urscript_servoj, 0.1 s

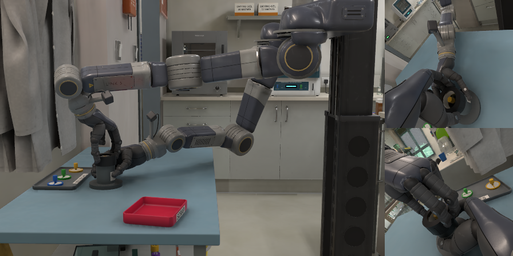R joints 2 26 -46 76 -7 -25 101, 585 124 35, 30 86 -42, 95 -33 0, 42, tips 16 19 124, 25 74 125, 8 76 125, -10 43 56, -22 42 51. L joints -13 83 86 29 -55 -111 -129, 585 126 83, 0 0 -100, 47 88 0, 50, tips 15 -15 124, 24 -80 125, 6 -81 125, -10 -40 63, -21 -39 57. Torso joints 579. Base. Camera 322 1344 331, 2 -99 -14, -100 -2 0
servoj([0.0373, 0.4454, -0.8097, 1.3187, -0.1242, -0.4450, 1.7644]) # right
rq_move(145) # right
set_thumb([0.016, 0.019, 0.124]) # right
set_index([0.025, 0.074, 0.125]) # right
set_middle([0.008, 0.076, 0.125]) # right
set_ring([-0.010, 0.043, 0.056]) # right
set_little([-0.022, 0.042, 0.051]) # right
servoj([-0.2345, 1.4508, 1.5008, 0.4979, -0.9665, -1.9301, -2.2506]) # left
rq_move(121) # left
set_thumb([0.015, -0.015, 0.124]) # left
set_index([0.024, -0.080, 0.125]) # left
set_middle([0.006, -0.081, 0.125]) # left
set_ring([-0.010, -0.040, 0.063]) # left
set_little([-0.021, -0.039, 0.057]) # left
set_torso([0.579])
set_base([0.000, 0.000, 0.0000])

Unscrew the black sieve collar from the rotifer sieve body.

servoj([0.0366, 0.4425, -0.8093, 1.3136, -0.1269, -0.4419, 1.7656]) # right
rq_move(183) # right
set_thumb([0.020, 0.063, 0.107]) # right
set_index([0.021, 0.049, 0.118]) # right
set_middle([0.006, 0.051, 0.116]) # right
set_ring([-0.010, 0.043, 0.055]) # right
set_little([-0.021, 0.042, 0.051]) # right
servoj([-0.3586, 1.4448, 1.5440, 0.8042, -0.9171, -1.8509, -2.1097]) # left
rq_move(160) # left
set_thumb([0.018, -0.054, 0.112]) # left
set_index([0.022, -0.057, 0.121]) # left
set_middle([0.006, -0.059, 0.119]) # left
set_ring([-0.010, -0.040, 0.061]) # left
set_little([-0.020, -0.039, 0.056]) # left
set_base([0.000, 0.000, -0.0001])
